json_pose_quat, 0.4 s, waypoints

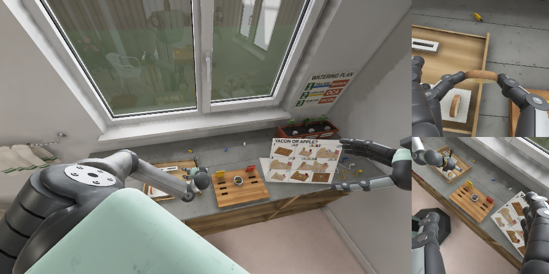R 514 -179 1296, 21 72 -66, 98 -10 19, 126, tips 0 -75 145, 23 74 147, 0 74 147, -23 74 147. L 468 320 890, 49 48 -73, 70 -71 1, 47, tips 0 34 145, 23 -86 140, 0 -30 146, -23 -87 140. Base. Head 31 46. Camera 123 49 1636, 59 36 -72, 52 -85 0
{"right": {"position": [0.514, -0.179, 1.296], "rotation": [0.201, -0.650, -0.640, -0.357], "gripper": 0.126, "thumb": [0.000, -0.075, 0.145], "index": [0.023, 0.074, 0.147], "middle": [0.000, 0.074, 0.147], "ring": [-0.023, 0.074, 0.147]}, "left": {"position": [0.468, 0.320, 0.890], "rotation": [0.136, -0.861, -0.353, -0.341], "gripper": 0.047, "thumb": [0.000, 0.034, 0.145], "index": [0.023, -0.086, 0.140], "middle": [0.000, -0.030, 0.146], "ring": [-0.023, -0.087, 0.140]}, "base": [0.000, 0.000, 0.000], "head": [0.548, 0.804]}

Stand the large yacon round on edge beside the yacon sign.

{"right": {"position": [0.514, -0.187, 1.295], "rotation": [0.203, -0.650, -0.639, -0.358]}, "left": {"position": [0.468, 0.315, 0.892], "rotation": [0.139, -0.860, -0.352, -0.342], "gripper": 0.032, "thumb": [0.000, 0.030, 0.144], "index": [0.023, -0.087, 0.140], "middle": [0.000, -0.024, 0.145], "ring": [-0.023, -0.086, 0.140]}, "base": [0.007, -0.081, -0.022]}
